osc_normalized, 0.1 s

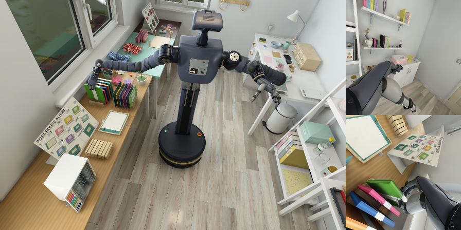R 63 -814 204, -28 -38 -88, 96 -17 -24, 10, tips 16 34 123, 24 60 125, 6 58 125, -9 40 59, -21 40 54. L 493 330 596, 78 -23 -58, -41 -89 -20, 96, tips 15 12 123, 21 -106 124, 4 -106 125, -13 -107 122, -28 -104 102. Base. Camera 1265 -164 1263, -68 2 -74, -6 100 8

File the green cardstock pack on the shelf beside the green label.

[0.000, 0.000, 0.000, 0.000, 0.000, 0.000, 1.00, 0.000, 0.000, 0.000, 0.000, 0.000, 0.000, 0.000, 0.000, 0.000, 0.000, 0.000, 0.000, 0.000, 0.000, 0.000, 0.000, 0.000, 0.000, 0.000, 0.000, 0.000, -1.00, 0.000, 0.000, 0.000, 0.000, 0.000, 0.000, 0.000, 0.000, 0.000, 0.000, 0.000, 0.000, 0.000, 0.000, 0.000, 0.000, 0.000, 0.000]
